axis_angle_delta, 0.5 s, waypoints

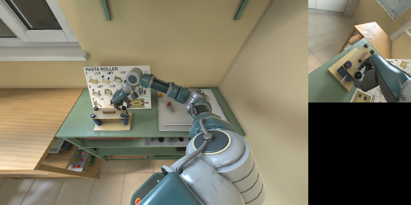R 517 -143 124, -1 -3 -100, 42 91 -3, 19, tips 14 24 124, 15 72 126, 6 43 73, -10 39 63, -22 40 56. Base. Head -39 50. Camera 113 -53 619, 50 -40 -77, -63 -78 0

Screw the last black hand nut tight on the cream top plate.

position: 0.2 0.0 0.2; rotation: 0.02 0.02 1.00 51.3; gripper: 1.0; thumb: 0.1 0.5 0.0; index: 0.0 -0.7 -0.1; middle: 0.0 0.0 0.1; ring: 0.0 0.1 0.3; little: 0.1 -0.1 0.3
base: 0.0 0.0 0.0
